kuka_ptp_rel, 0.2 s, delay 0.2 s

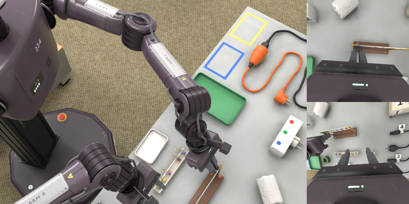R joints 106 58 -94 111 -77 -6 -14, 542 -222 158, 42 10 -90, -32 -91 -25, 51. L joints 82 -2 -74 47 -68 -28 -72, 683 -76 79, 45 -16 -88, -34 -94 -1, 5. Torso joints 640. Camera 620 -456 1176, -14 44 -89, 96 28 -1

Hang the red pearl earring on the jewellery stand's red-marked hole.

L: PTP_REL {A1 -0.57, A2 2.58, A3 0.68, A4 5.53, A5 -2.21, A6 -1.28, A7 3.07}
L: GRIP(46.0)
